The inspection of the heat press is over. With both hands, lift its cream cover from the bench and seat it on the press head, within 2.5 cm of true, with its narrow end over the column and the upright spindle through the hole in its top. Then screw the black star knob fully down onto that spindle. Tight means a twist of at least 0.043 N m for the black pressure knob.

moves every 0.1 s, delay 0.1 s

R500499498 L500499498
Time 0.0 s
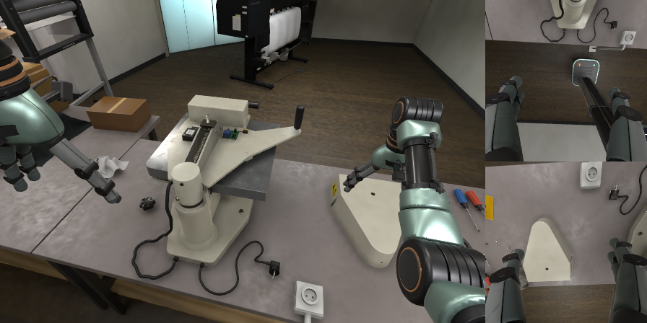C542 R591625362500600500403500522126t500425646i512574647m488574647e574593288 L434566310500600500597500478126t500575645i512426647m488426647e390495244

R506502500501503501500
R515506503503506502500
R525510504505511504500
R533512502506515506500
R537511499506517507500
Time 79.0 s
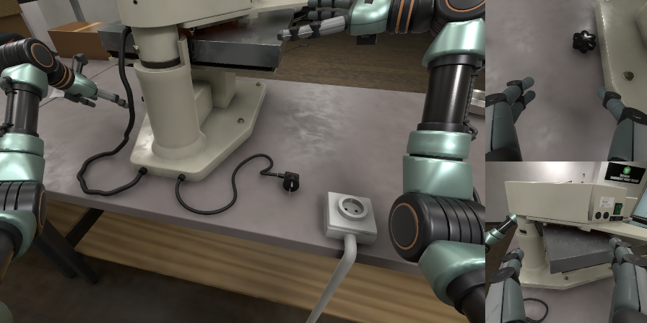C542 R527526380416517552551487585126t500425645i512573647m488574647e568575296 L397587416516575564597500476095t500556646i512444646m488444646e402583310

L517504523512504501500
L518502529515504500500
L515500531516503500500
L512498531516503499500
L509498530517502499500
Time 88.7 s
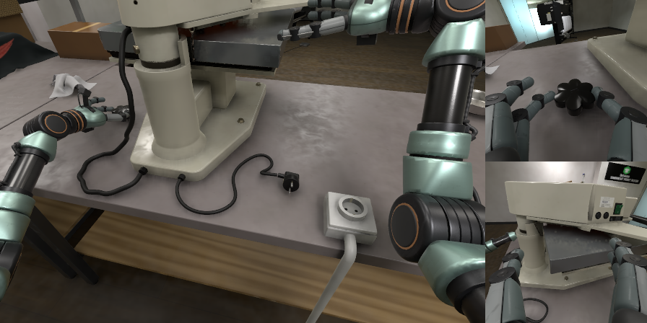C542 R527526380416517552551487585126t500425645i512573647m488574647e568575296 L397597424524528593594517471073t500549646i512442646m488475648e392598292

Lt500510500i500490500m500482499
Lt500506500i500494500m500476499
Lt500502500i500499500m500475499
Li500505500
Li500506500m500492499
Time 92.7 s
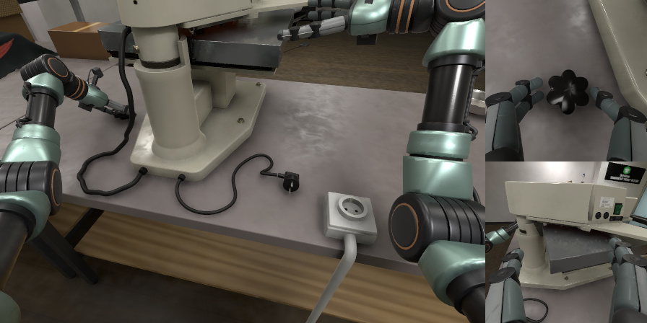C542 R527526379416517552551487585126t500425645i512573647m488574647e568575296 L399600425526575561592500461069t500544646i512458647m488458646e408576316

Lt500496500i500505500m500505500
Li500505500m500505500
Lt500495500i500505500m500505500
Lt500495500i500505500m500505500
Lt500495500i500505500m500505500
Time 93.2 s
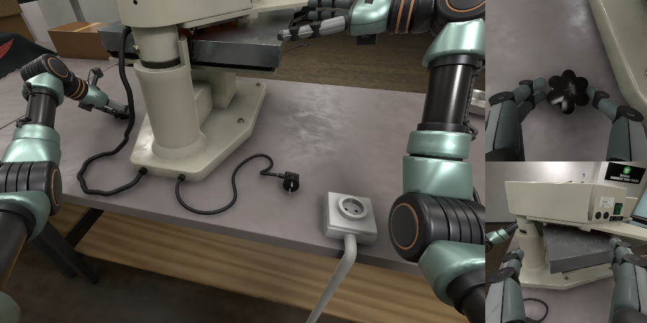C542 R527526379416517552551487585126t500425645i512573647m488574647e568575296 L399600425526575561592500461058t500539646i512463647m488463647e408576316

Lt500495500i500505500m500505500
Lt500495500i500505500m500505500
Lt500499500i500501500m500501500
Lt500493498i500504499m500505499
Lt500487497i500509498m500509498
Lt500483496i500512497m500512497
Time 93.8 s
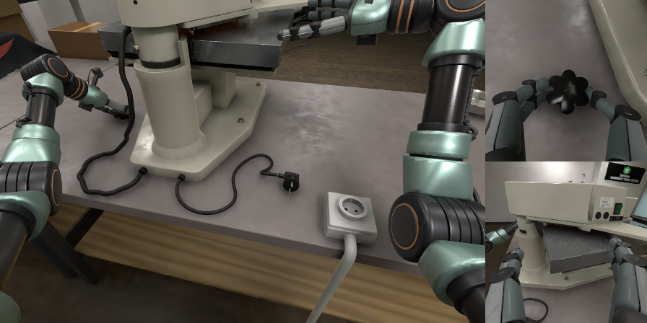C542 R527526379416517552551487585126t500425645i512573647m488574647e568575296 L399600425526575561592500461051t500535645i512466646m488466647e408576316

L501498498t500485497i500512498m500512498
Lt500484497i500513498m500513498
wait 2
L501494498
L500490498
L494486500
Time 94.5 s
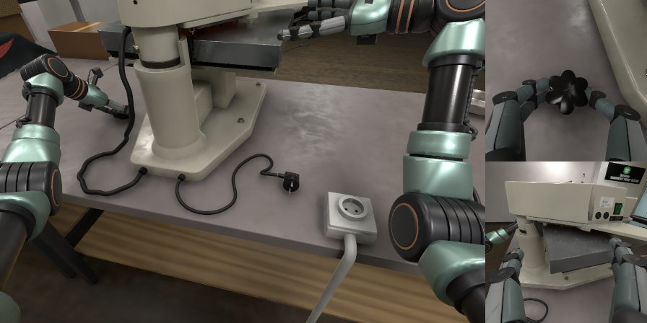C542 R527526379416517552551487585126t500425645i512573647m488574647e568575296 L399599425526575561592500461050t500534645i512467647m488467647e408575316

L488485501
L489488501
L493492500
L497495499
hold
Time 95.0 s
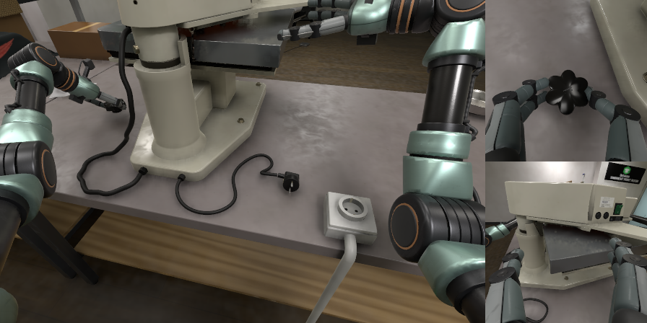C542 R527526379416517552551487585126t500425645i512573647m488574647e568575296 L394594426526575561592500461050t500534645i512467647m488467647e408566318

hold
hold
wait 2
L501498497
hold
L501499497
